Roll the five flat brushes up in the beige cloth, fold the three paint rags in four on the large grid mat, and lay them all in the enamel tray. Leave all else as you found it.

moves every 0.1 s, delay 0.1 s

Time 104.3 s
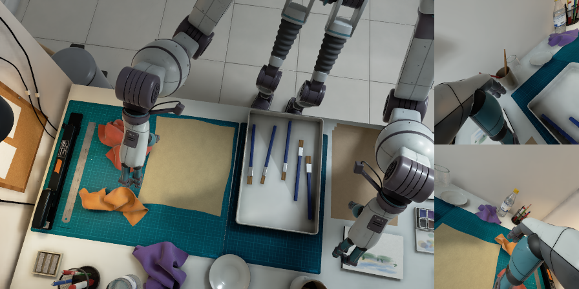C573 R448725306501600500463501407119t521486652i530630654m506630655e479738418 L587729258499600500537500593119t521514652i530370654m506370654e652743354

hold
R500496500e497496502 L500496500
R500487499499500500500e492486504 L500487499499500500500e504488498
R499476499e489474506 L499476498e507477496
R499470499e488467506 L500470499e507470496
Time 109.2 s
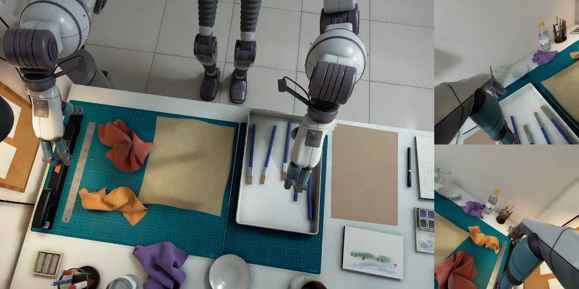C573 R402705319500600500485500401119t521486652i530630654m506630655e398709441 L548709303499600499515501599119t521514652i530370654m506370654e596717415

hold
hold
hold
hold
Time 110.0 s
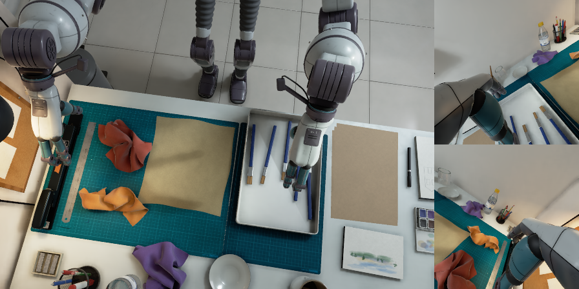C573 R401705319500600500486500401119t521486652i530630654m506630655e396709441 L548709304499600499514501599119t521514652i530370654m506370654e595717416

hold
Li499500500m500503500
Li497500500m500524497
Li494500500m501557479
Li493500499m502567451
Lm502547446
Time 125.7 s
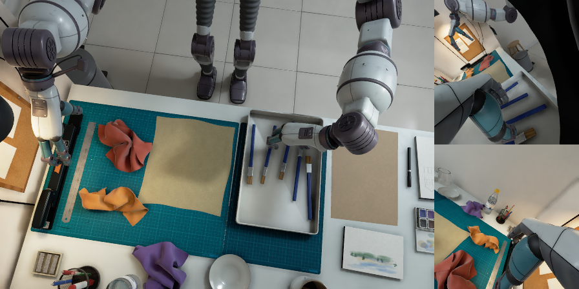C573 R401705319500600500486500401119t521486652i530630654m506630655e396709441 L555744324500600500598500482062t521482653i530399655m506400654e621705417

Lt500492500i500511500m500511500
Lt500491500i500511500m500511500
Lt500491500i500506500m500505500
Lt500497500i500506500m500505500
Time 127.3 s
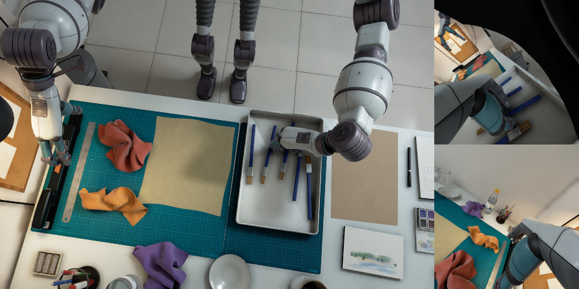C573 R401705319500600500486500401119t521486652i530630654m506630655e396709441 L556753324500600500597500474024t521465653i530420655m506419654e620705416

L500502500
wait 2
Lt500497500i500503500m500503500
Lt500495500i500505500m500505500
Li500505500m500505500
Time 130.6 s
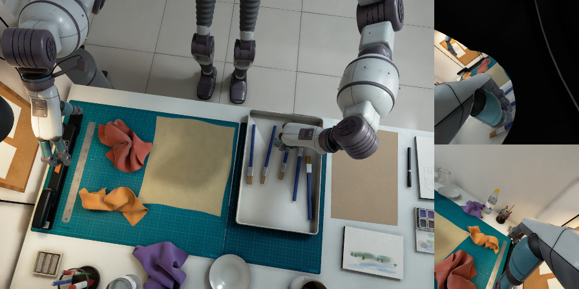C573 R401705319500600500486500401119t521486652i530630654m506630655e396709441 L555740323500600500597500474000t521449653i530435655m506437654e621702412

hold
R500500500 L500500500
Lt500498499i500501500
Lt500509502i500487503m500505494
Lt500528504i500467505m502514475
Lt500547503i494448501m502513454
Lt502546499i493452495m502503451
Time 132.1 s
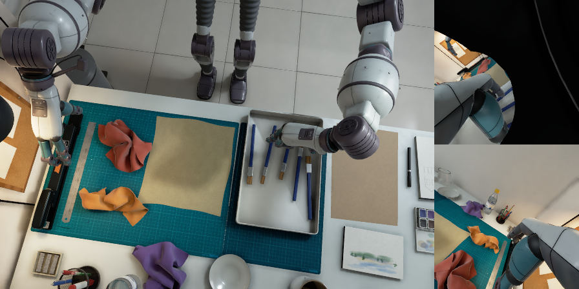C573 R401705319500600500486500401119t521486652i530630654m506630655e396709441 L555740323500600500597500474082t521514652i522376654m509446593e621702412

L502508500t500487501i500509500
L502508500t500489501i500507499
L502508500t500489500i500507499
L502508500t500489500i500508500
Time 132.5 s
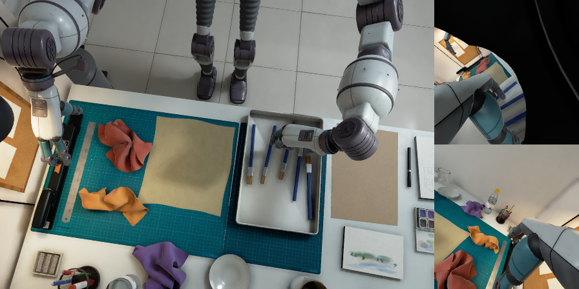C573 R401705319500600500486500401119t521486652i530630654m506630655e396709441 L556744323500600500597500474061t521498653i522387655m509446593e621703413

Lt500490497i499510496
Lt501490491i501510490
Lt502489484i502510485
Lt502491483i503509485
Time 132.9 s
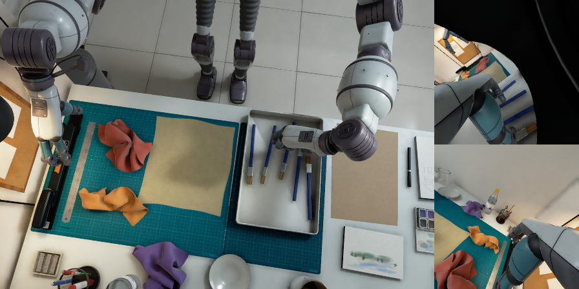C573 R401705319500600500486500401119t521486652i530630654m506630655e396709441 L556745323500600500597500474040t522484648i522401648m509446593e621703413

Lt501493488i502509490
Lt500493495i501509496
Lt500491499i501510499
Lt500491500i500505500
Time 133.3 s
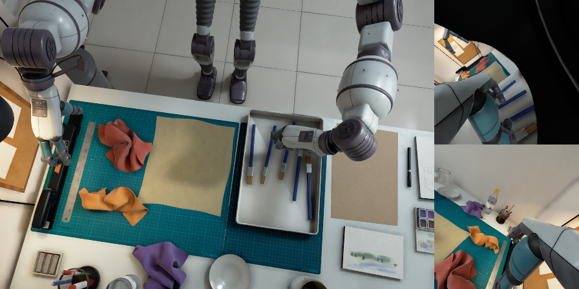C573 R401705319500600500486500401119t521486652i530630654m506630655e396709441 L556745323500600500597500474023t524473633i525413635m509446593e621703413

Li501505500
Lt500495500i500504500
Lt500504500i500501500
Lt501502499i501504499m500500498
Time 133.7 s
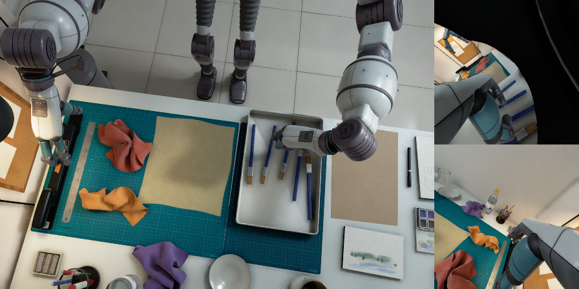C573 R401705319500600500486500401119t521486652i530630654m506630655e396709441 L556745323500600500597500474012t524465634i526419635m509446593e621703413

Lt500501500i500501500m500500499
Lt500496500
Lt500496500m500500501
L500503500t500499500i500501500
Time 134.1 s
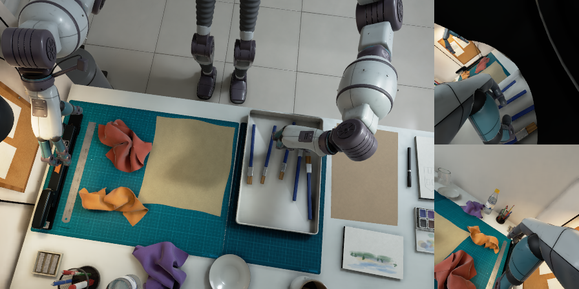C573 R401705319500600500486500401119t521486652i530630654m506630655e396709441 L556745323500600500597500474012t524466633i526421635m509446592e621703413

L500510500500501500500t500498499i500503499m500500499
L500518501t500498500i500501500m500500501
L500522501500502500500i500501499m499500500
L500522501i500498500m500500501
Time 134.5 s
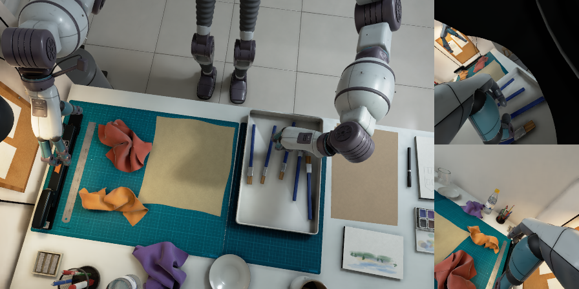C573 R401705319500600500486500401119t521486652i530630654m506630655e396709441 L556750323500600500596500473008t524463633i526423635m509446593e620704414

L500516500
L500512500
L500509500
L500509501
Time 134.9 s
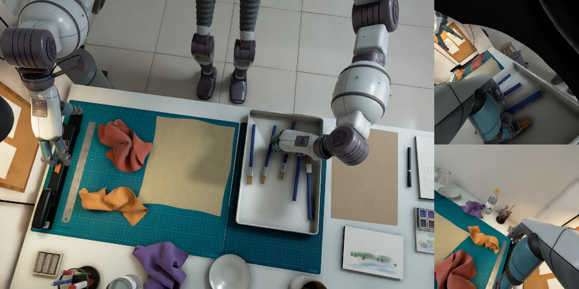C573 R401705319500600500486500401119t521486652i530630654m506630655e396709441 L556756323500600500596500472008t524462633i526421635m509446593e619705414

hold
hold
hold
Lt500499500i500502500
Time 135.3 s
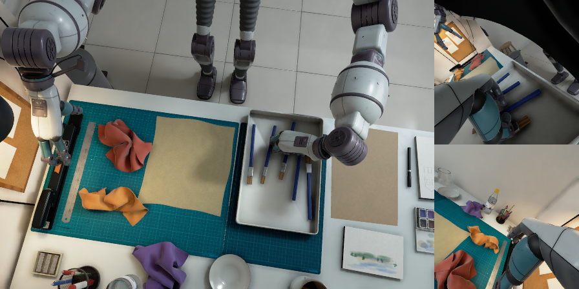C573 R401705319500600500486500401119t521486652i530630654m506630655e396709441 L556758323500600500596500472008t524462633i526421635m509446593e619705415

Lt500496500i500504500
Li500504500
Lt500496500i500504500
Lt500497500i500504500
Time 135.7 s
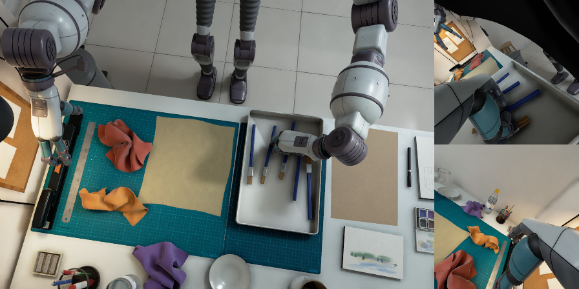C573 R401705319500600500486500401119t521486652i530630654m506630655e396709441 L556758323500600500596500472003t524459633i527425635m509446593e619705415

Li501504500
Lt500497500i501505500
Lt500497500i500505500
Lt500500499i500501499
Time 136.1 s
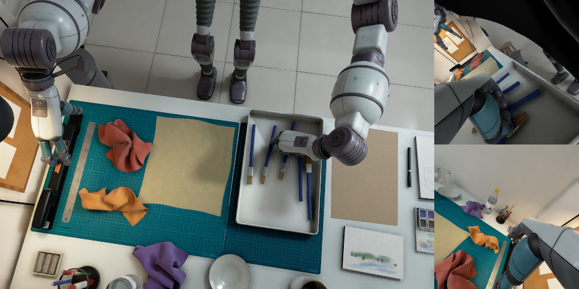C573 R401705319500600500486500401119t521486652i530630654m506630655e396709441 L556758323500600500596500472000t524456633i527429636m509446593e619705415

Lt500498498i500502498m500500497
Lt501496497i501503497m500501496
hold
Lt501495498i501505498m500500496
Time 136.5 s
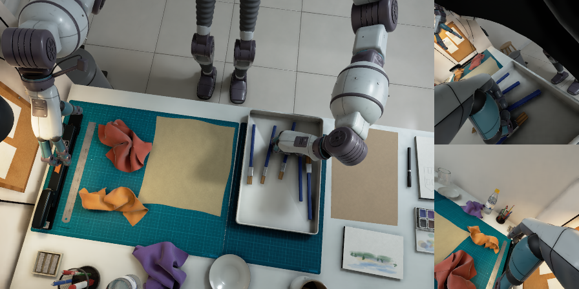C573 R401705319500600500486500401119t521486652i530630654m506630655e396709441 L556758323500600500596500472000t524456632i527429635m509446590e619705415

Lm500500496
Lm500500496
Lm500500496
hold
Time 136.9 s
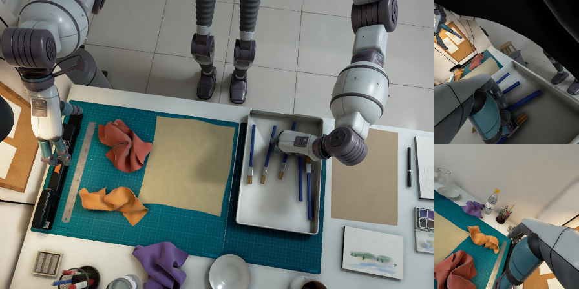C573 R401705319500600500486500401119t521486652i530630654m506630655e396709441 L556758323500600500596500472000t524456632i527430635m509446585e619705415

L500499500m500500496
L500496500
L500492500m500499497
L500490500
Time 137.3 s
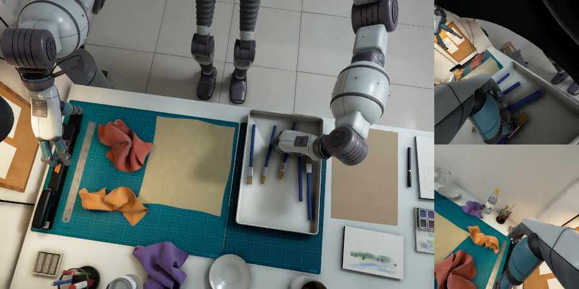C573 R401705319500600500486500401119t521486652i530630654m506630655e396709441 L556757323500600500596500472000t524456632i527430635m509446581e619705415

L500491500
L500491499m500499499
L500489499
L500482500
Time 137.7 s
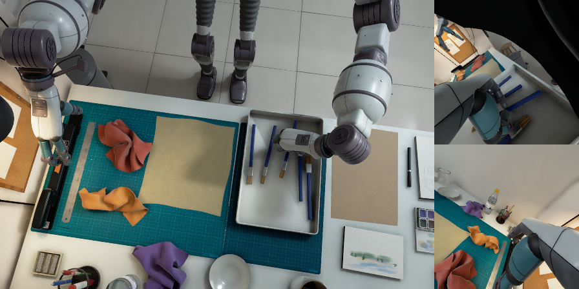C573 R401705319500600500486500401119t521486652i530630654m506630655e396709441 L556753323500600500596500472000t524456632i527430635m509445579e620704414

L500478500
L500484500
hold
hold
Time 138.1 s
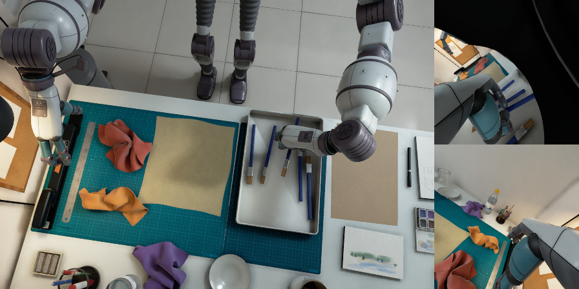C573 R401705319500600500486500401119t521486652i530630654m506630655e396709441 L556746323500600500596500472000t524456632i527430635m509444579e621703413

hold
L492493497500493500500
L484486495500486500500
L477485493500482500500
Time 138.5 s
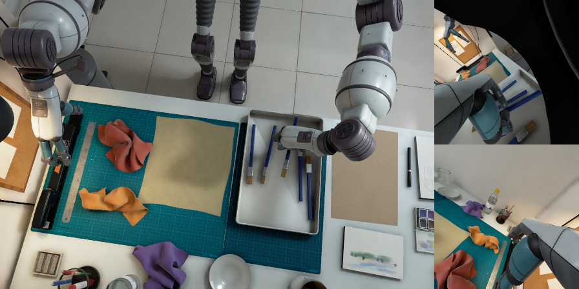C573 R402705319500600500486500401119t521486652i530630654m506630655e396709441 L554745322500600500598500478000t524456632i527430635m509444579e621703414

L475488492499482500500
L472491492499482500500
L471492491500482500500e481512503
L468494490500481500500
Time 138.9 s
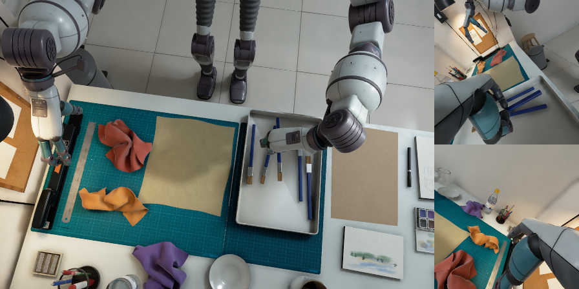C573 R401705319500600500486500401119t521486652i530630654m506630655e396709441 L544740319500600500600500504000t524456632i527430635m509444579e617706415

L465494489499481500500
L464495489499482500500
L463495489499482500500
L462497489499482500500
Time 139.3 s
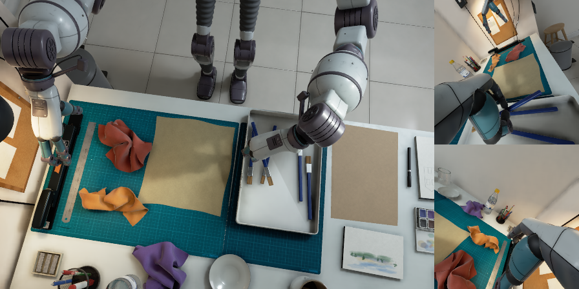C573 R401705319500600500486500401119t521486652i530630654m506630655e396709441 L529737314500600501595500530000t524456632i527430635m509444579e607711414

L461498488499482500500
L460499487499482500500e464512498
L459500488499482500500e461512498
L459501489499482500500e461511499
